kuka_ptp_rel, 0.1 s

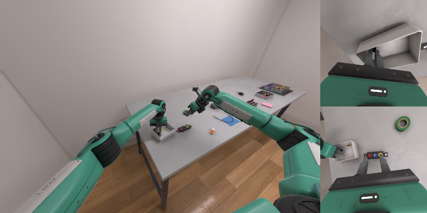R joints 59 66 -49 105 -103 78 18, 629 -395 147, 41 19 -89, 28 -96 -8, 35. L joints 75 -20 -74 34 -108 100 36, 632 -176 24, -20 6 -98, -28 -96 0, 8. Torso joints 567. Camera 141 -31 578, 80 -26 -54, -31 -95 0

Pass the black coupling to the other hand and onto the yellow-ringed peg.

L: PTP_REL {A1 1.16, A2 -0.37, A3 0.39, A4 -0.38, A5 0.53, A6 0.83, A7 0.05}
L: GRIP(0.4)
